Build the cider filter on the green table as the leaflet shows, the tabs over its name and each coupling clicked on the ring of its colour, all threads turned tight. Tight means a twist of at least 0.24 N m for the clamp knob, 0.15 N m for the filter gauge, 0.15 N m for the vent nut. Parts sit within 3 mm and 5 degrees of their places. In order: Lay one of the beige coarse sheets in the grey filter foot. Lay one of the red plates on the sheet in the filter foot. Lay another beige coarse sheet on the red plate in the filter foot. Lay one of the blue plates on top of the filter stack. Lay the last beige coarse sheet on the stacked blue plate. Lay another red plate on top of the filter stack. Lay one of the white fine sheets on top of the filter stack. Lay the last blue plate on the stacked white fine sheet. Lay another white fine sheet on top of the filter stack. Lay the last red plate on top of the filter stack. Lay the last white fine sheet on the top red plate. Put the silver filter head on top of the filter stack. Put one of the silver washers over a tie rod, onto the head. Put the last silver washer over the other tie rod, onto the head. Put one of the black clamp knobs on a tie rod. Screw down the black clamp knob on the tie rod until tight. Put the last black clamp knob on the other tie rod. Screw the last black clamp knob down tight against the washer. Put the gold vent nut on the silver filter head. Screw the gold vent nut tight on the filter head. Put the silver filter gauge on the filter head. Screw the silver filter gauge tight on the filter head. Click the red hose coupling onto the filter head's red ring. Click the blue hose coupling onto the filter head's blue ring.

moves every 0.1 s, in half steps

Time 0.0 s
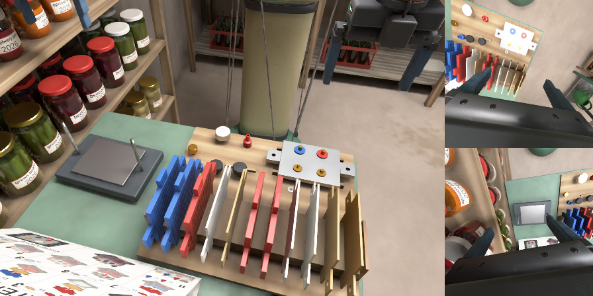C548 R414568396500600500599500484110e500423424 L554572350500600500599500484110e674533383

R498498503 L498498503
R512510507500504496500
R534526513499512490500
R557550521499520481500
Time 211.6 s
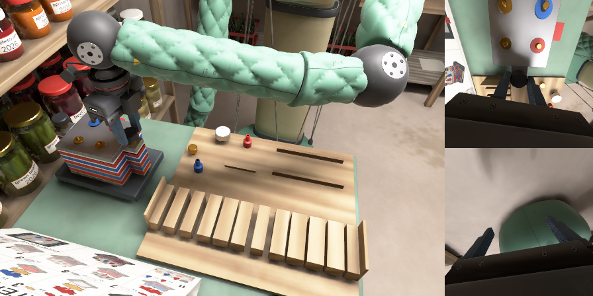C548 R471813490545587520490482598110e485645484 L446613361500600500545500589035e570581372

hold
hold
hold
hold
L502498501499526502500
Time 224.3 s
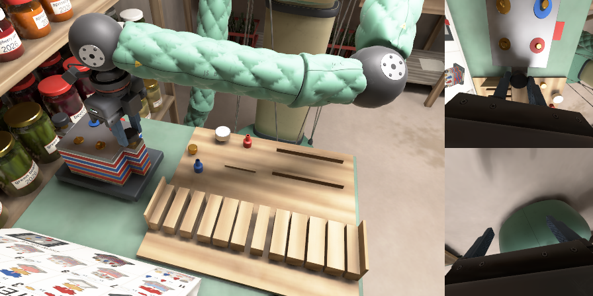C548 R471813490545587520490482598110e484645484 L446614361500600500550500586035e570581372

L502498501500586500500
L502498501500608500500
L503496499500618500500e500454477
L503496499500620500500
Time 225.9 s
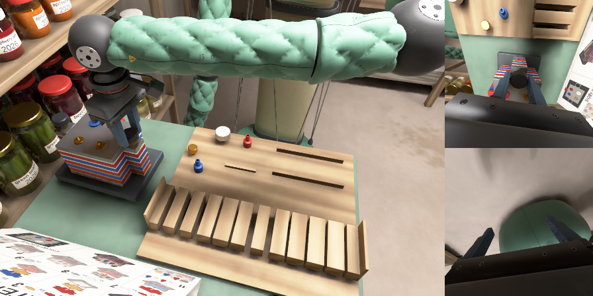C548 R471813490545587520490482598110e484645485 L446614361500600500449500414034e573554360

L502496501500620500500
L502496501500622500500
L502496501499622502500e492480498
L503496499499622502500
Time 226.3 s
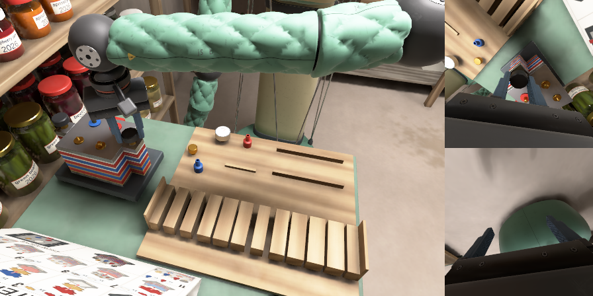C548 R471813490545587520490482598110e484645485 L446614361500600500402500479036e572549359

L503496499500622500500
L502496501500618500500
L502496504500604500500e491486500
L502496504500580500500
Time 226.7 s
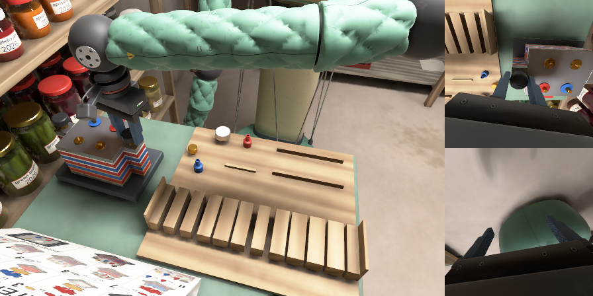C548 R471813490545587521490482598110e484645485 L446614361500600500416500554036e572545358

L503496502500548500500
hold
L502496501502506501500
hold
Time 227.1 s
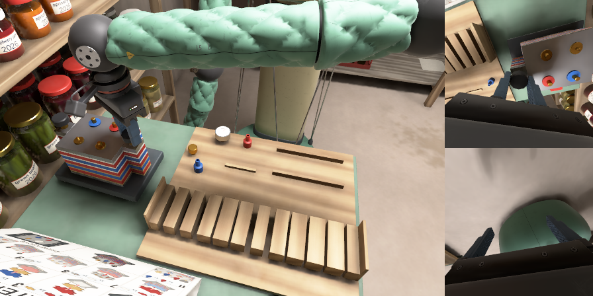C548 R471813490545587520490482598110e484645484 L446614361500600500429500570034e572544358

hold
hold
hold
L502496501499474502510
L502496501499446502500
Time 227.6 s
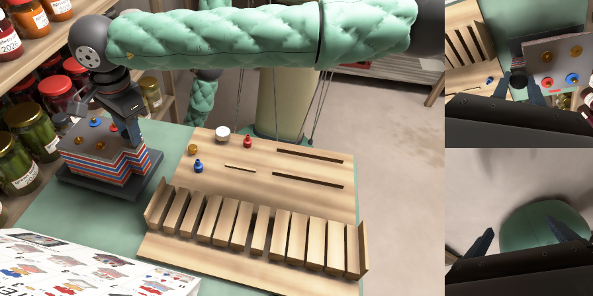C548 R471813490545587521490482598110e484645484 L446614360500600500421500562036e572545358

L503496502500416500500e493512505
L502496504500394500500
L503496502500382500500
L503498502500382500500
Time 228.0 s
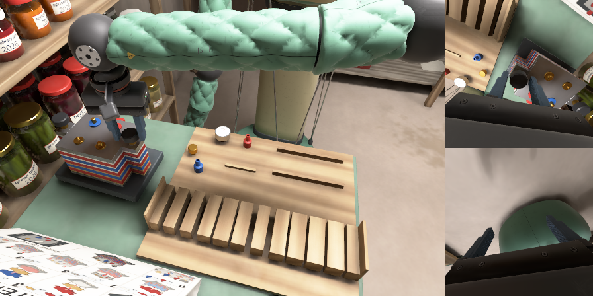C548 R471813490545587520490482598110e484645485 L446614361500600500400500493044e572548358

L502498501500384500500e495524509
L502496501500382500500
L503496502500382500500
L503498502500382500500e492528509
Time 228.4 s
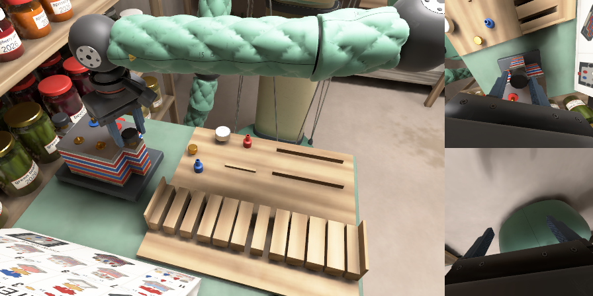C548 R471813490545587521490482598110e484645485 L446614361500600500438500422044e573552360

L502496501500384500500
L502498501500384500500
L503498502500382500500e493530512
L503496502500384500500
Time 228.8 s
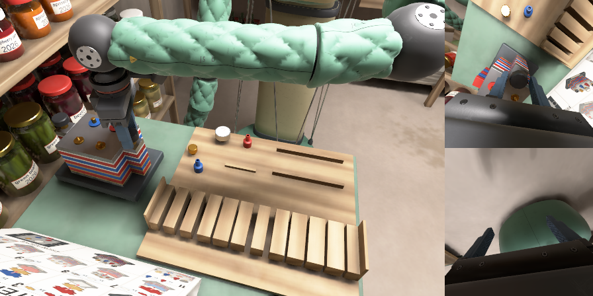C548 R471813490545587521490482598110e484645485 L446614360500600500515500401044e573558361

L503496502500384500500
L502498501500382500500
L502496501500382500500e489530515
L502498501500384500500
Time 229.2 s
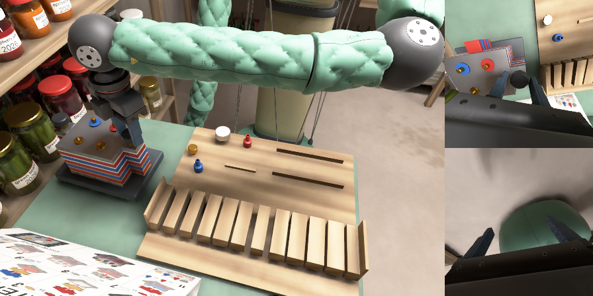C548 R471813490545587521490482598110e484645485 L446614361500600500583500445044e572564363

L503498502500384500500
L503498502500384500500e490536517
L503496502498382499500
L503496502500382500500
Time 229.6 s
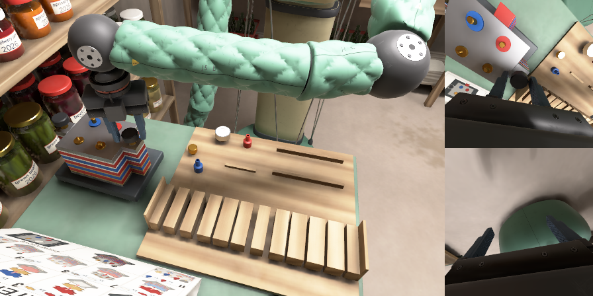C548 R471813490545587520490482598110e484645484 L446614361500600500597500524044e572571366

L502496501500382500500e489538524
L502498501500388500500
L502496501498404499500
L503498502498426499500
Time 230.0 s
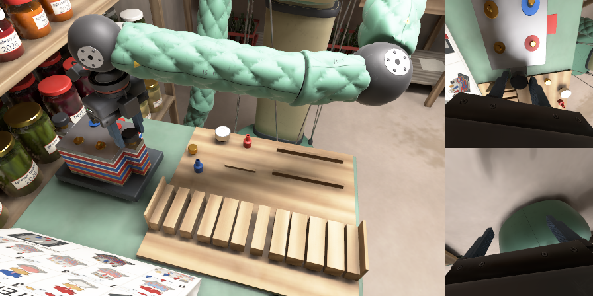C548 R471813490545587521490482598110e484645485 L446614361500600500556500583044e570579371

L503496502499458502500
L503498502499488502485
L503496499500524500500e495484493
L502496501500556500500
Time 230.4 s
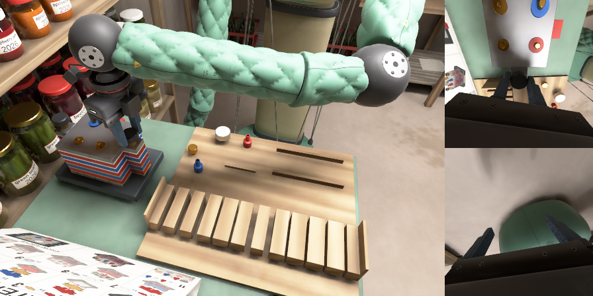C548 R471813490545587520490482598110e484645484 L446614361500600500555500584034e570581372

L502496501500586500500
L503496499500606500500e500458479
L503496499500620500500
L504496498499622502504
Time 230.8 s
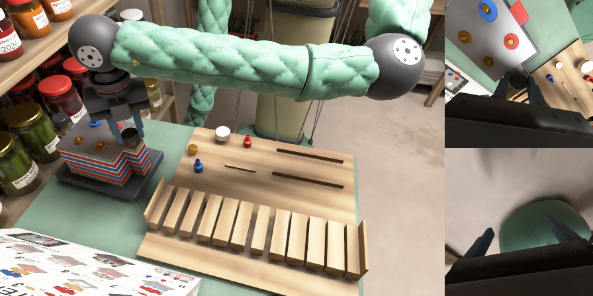C548 R471813490545587521490482598110e484645485 L446614361500600500596500527035e571573368

L503496499499622502505e499458481
L502496501500622500500
L502496501500624500500
L502496501500620500500e495466488
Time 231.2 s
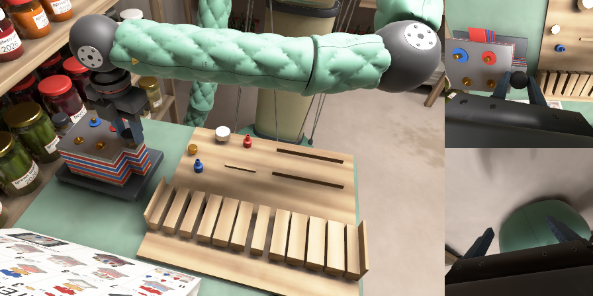C548 R471813490545587521490482598110e484645485 L446614360500600500585500448036e572566364

L502496501500624500500
L502496501500622500500
L502496504501618498500e493468492
L503496502500624500500
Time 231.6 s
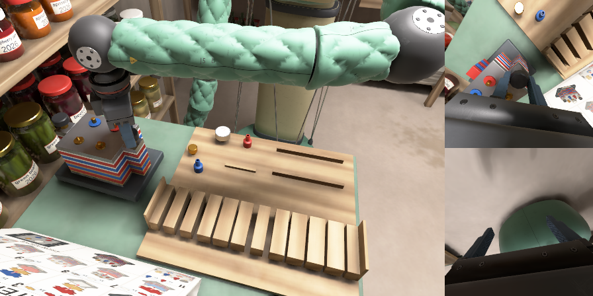C548 R471813490545587520490482598110e484645485 L446615360500600500520500402036e573559362

L503496502500624500500
L503494502500622500500
L503494502498622499500e491472495
L503496502500620500500
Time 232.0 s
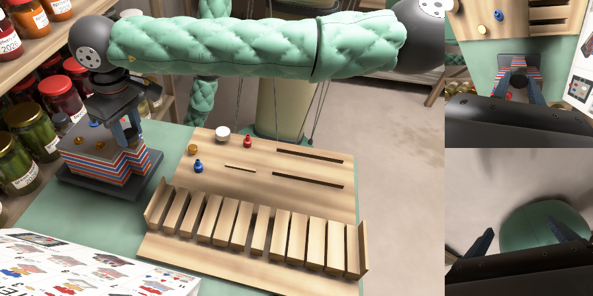C548 R471813490545587520490482598110e484645484 L446615361500600500440500420035e572554360

L504496500500622500500
L504496500499624502500e493476496
L502496501499622502500
L502496501499620502500
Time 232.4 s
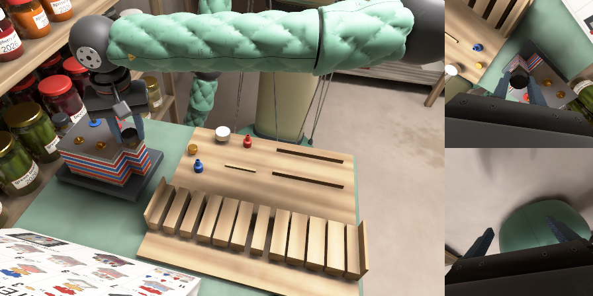C548 R471813490545587521490482598110e484645485 L446615361500600500401500489036e572548359

L502496501500620500500
L503496499500620500500e491482500
L502496501499600502500
L502496501500578500500
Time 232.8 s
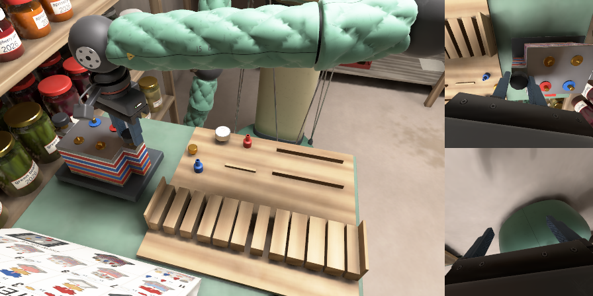C548 R471813490545587521490482598110e484645485 L446615361500600500419500559036e572545358

L502496504500548500500
hold
hold
hold
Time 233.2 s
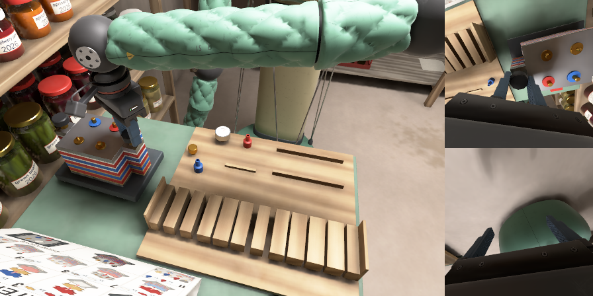C548 R471813490545587521490482598110e484645485 L446615361500600500428500569034e572544358

L501496503500478500510
L501496503500448500509e495508504
L502496504499416502500
L502496504499394502500
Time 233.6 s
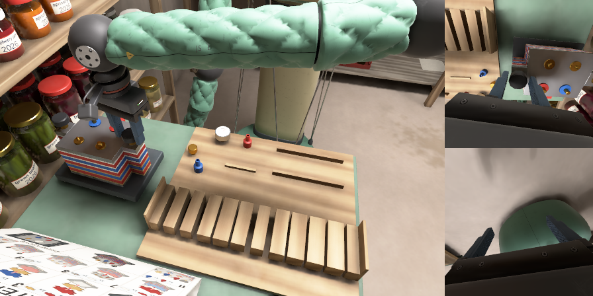C548 R471813490545587520490482598110e484645485 L446614361500600500406500535043e572545358

L504496500500382500500e493526508
L503498499502380501500
L502498501500380500500
L503498502500382500500e493522508
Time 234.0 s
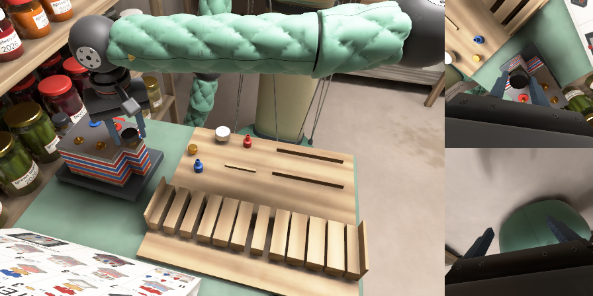C548 R471813490545587521490482598110e484645485 L446614361500600500412500453043e572550359

L503496502500384500500
L503498502500384500500
L502498501500384500500
L502496501500384500500e491528511
